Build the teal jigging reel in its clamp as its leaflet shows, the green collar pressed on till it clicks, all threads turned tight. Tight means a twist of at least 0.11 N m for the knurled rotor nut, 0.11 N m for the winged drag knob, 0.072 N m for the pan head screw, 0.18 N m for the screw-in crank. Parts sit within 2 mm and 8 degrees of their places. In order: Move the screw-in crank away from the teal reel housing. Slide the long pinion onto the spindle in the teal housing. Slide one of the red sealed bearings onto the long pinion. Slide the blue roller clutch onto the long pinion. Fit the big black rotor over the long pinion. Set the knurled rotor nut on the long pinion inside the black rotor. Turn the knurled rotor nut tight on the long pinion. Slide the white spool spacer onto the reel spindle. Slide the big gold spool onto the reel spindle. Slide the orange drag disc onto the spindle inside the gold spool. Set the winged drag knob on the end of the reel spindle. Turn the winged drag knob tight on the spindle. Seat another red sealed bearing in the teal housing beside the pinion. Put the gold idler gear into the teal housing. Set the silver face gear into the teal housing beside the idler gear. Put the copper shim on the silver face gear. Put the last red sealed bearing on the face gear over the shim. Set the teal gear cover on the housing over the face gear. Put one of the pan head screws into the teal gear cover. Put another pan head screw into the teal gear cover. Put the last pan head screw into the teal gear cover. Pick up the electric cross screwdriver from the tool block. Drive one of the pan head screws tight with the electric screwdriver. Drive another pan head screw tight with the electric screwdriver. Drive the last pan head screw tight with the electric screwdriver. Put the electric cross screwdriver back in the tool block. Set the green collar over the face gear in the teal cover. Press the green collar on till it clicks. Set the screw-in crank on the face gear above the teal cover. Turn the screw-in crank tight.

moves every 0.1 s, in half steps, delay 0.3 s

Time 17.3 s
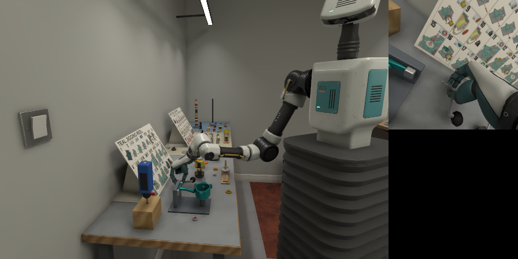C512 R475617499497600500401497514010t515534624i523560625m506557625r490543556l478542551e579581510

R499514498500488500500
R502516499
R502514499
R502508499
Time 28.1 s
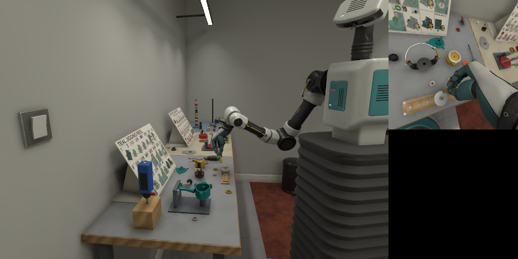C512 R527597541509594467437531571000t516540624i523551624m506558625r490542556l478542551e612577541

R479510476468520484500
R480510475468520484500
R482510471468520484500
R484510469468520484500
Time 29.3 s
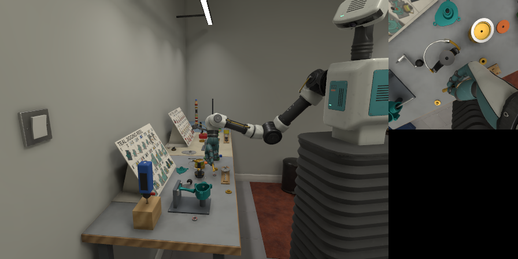C512 R515604523509548413485587547000t516540624i523551624m506558625r490542556l478542551e596569540

R488510461469520483500
R486512463471522482500
R486514463471520482500
R485514464469520483500
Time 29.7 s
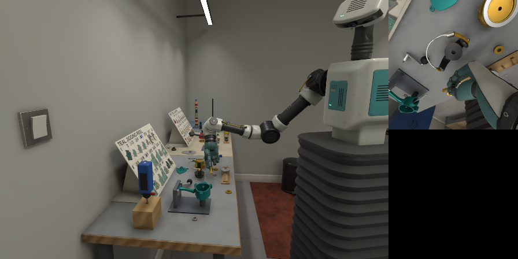C512 R512605515501528404502596528000t515540625i523551624m506558625r490543556l478542551e593568539

R486514465472518484500
R492510476481512489500
hold
hold
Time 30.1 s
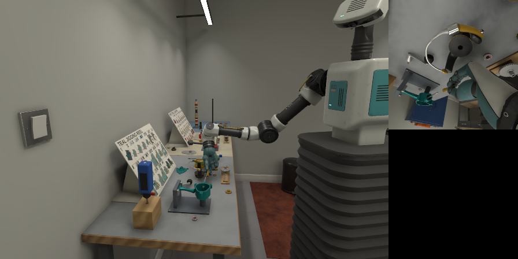C512 R509608508490508401516598506000t515540625i523551624m506558625r490543556l478542551e590566536

hold
hold
hold
hold
R504496499
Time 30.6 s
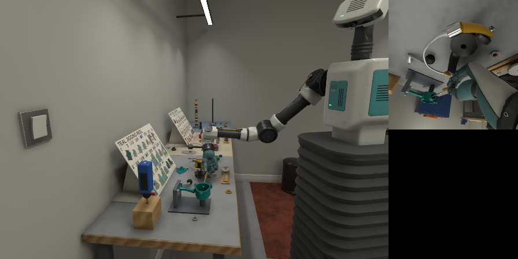C512 R508609507488505401518598503000t515540625i523551624m506558625r490543556l478542551e589566536

hold
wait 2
R501492489494500502500
R498490481490500503500
R500492480
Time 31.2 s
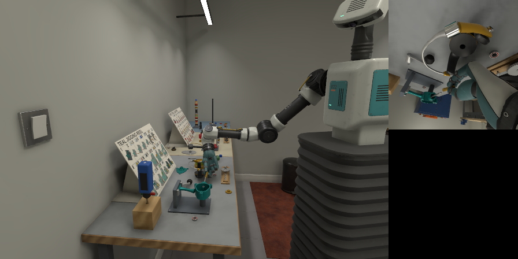C512 R508609507488505401518598503000t515540625i523551624m506558625r490543556l478542551e589566536

R499494486
R501496492
hold
Rt499507498
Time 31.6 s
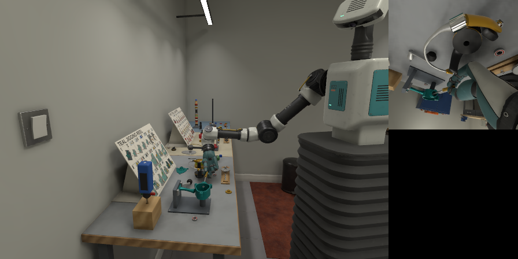C512 R508608504488500401517598498000t515540625i523551624m506558625r490543556l478542551e589567535

hold
hold
R502496496
R502496493
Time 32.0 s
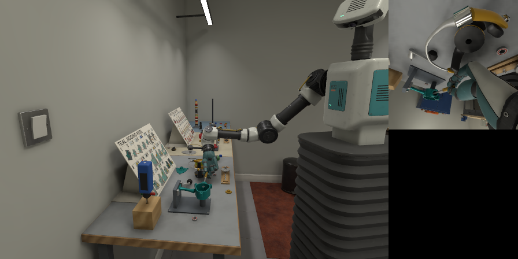C512 R507608504488500401517598498000t515539625i523551624m506558625r490543556l478542551e589567535

R502496493
hold
hold
hold
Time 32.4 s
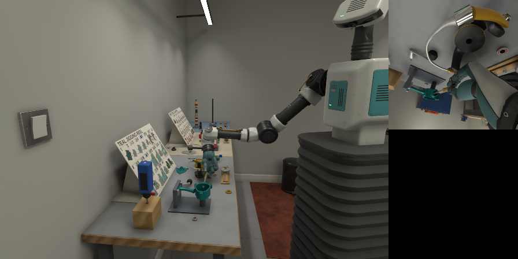C512 R507608503488500401517599498000t515540625i523551624m506558625r490543556l478542551e589567534

R501496489
R499496478
R496496462
R494496449
R494496436
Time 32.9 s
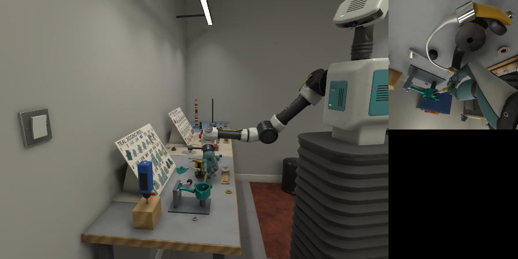C512 R507608502488500401517598498000t515540625i523551624m506558625r490543556l478542551e589567533

R492496431
R493496429
R493496432
R496496445
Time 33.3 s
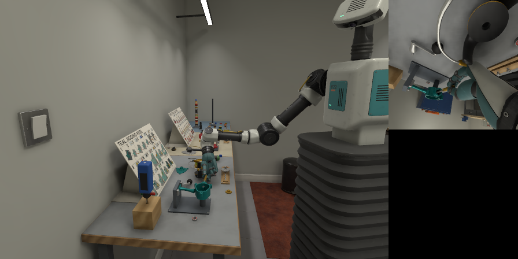C512 R506608492488500401517598498000t516540625i523551624m506558625r490543556l478542551e588569526

R497496460
R498496474
R499496483
R501496489
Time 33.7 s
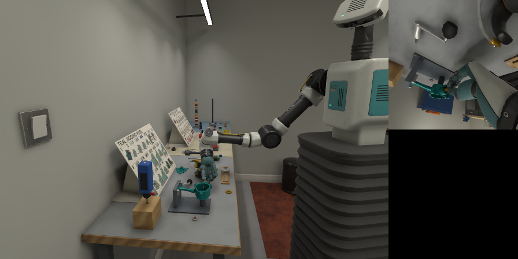C512 R504608480488500401517598498000t516540625i523550624m506558625r490543556l478542551e587569519

hold
hold
Rt498505498m500496498
Rt499502499m500498499
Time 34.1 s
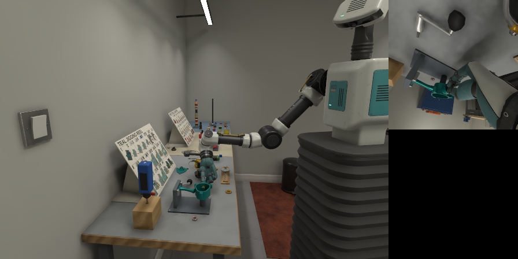C512 R503608477488500401517598498000t516540625i523551624m506558625r490543556l478542551e587569518

Rt500499500i500501500m500501500
Rt500497500i500504500m500503500
Rt500495500i500506500m500505500
Rt499491500i501509501m500508500r500498503l500499501
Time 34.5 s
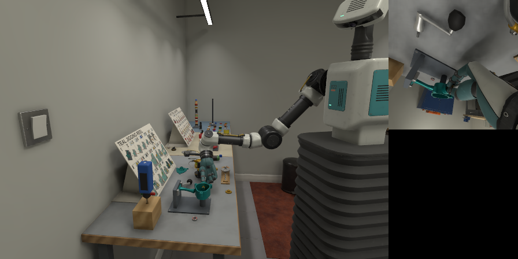C512 R504608477488500401517598498001t516539625i523551624m507559625r490543556l478542551e587569518

Rt499493500i501508501m500505500r500499503l501498505
Ri500506501m500499500r500498506l500499504
R502496506t500499500r500500504l500499502
R506496531r500500502l500500502
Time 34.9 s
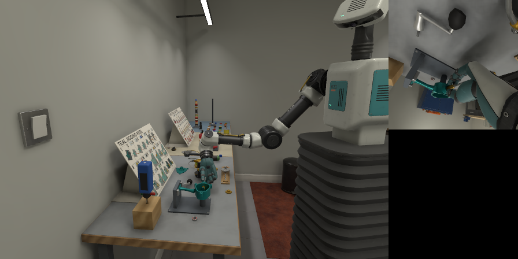C512 R504608477488500401517598498017t515531625i524560625m507566625r490542558l478540553e587569518

R511496560r500500502
R514498577r500500502
R515492579498500501500r500500502l501500502
R513472566r500500502
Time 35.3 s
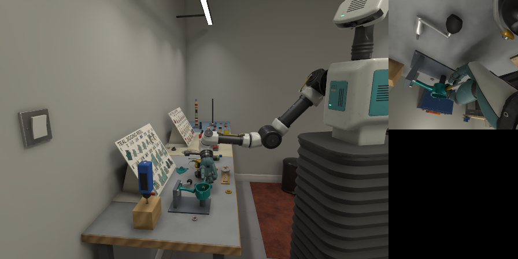C512 R504608482487500401517598498018t515530625i523563625m507563625r490541563l478540557e588569521

R510448553
R507442532r500499501l500500501
R505452516r500499501
R504472505
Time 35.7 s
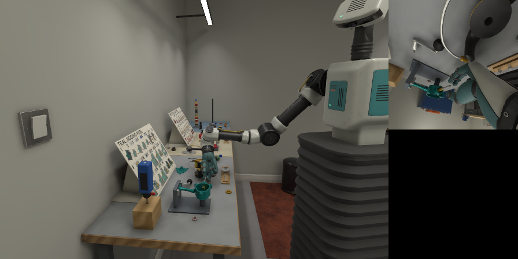C512 R506603496487500401517599497018t515530625i523563625m507563625r490541565l479540558e590568532

R503486500
hold
hold
hold
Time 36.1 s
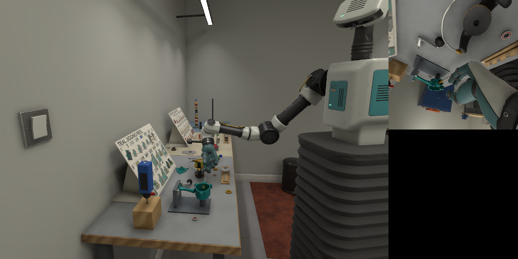C512 R507597499487500401517599498018t515530625i523563625m507563625r490540566l478540559e591568535

Rt500499500i500503501
Rt499490502i499513503m499494496
Rt500476502i498528502m498482477
Rt500465499i496534498m499481461
Rt501469496i493528495m500490460
Ri494515496m501500478
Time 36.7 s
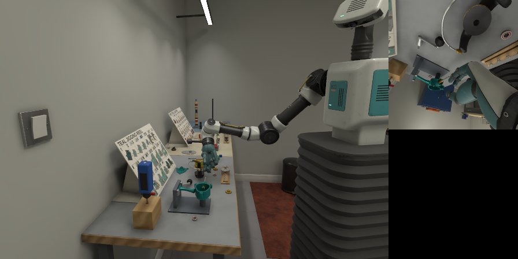C512 R507597499487499401517599497027t514524626i523572628m506558622r490540566l478540559e591568535

Rm501500490
Rm501500496
hold
Rt500508502i500492502
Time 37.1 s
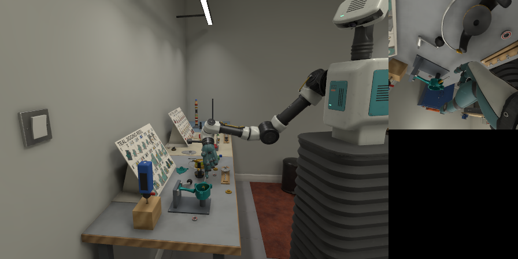C512 R507597499487499401517599497070t515490623i516605624m506544578r490540566l478540559e591568535

R509492498500490510500t500516500i499481497
R516488501501480522500t500516497
R520484503503474530500t500512493i500486487
R521486504503472530500t500512486i501489486
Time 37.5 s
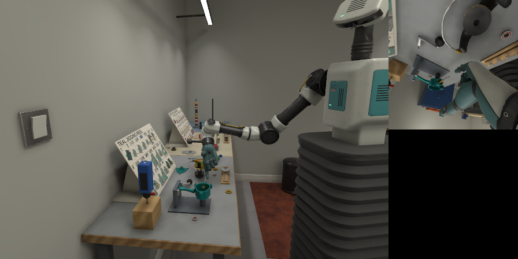C512 R507597499488499401516599497064t515493624i516600625m507544575r490540566l478540559e591568535

R519488505503472530500t501511486i502490489
R518490507502472532500t501511490i502490495
R516494508502472532500t500504497i500499498m500500499
R515496506502472532500t500512497i501491497m500500497r500500498l501500499
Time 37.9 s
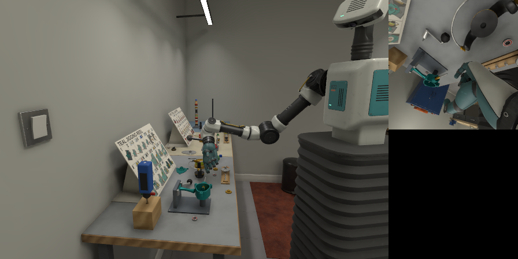C512 R511595500505500400498600500033t516513613i516577610m507544575r490540566l478540559e591568536

R513496507502472532500t500503499i500498500m499500500r500501500l501499501
R513496507503472533500r500500501
R515498509503472530500t501499501m500500501r500500501l500500501
R515498509503472530500t501504499i501494499m500500499r500500499l500500499
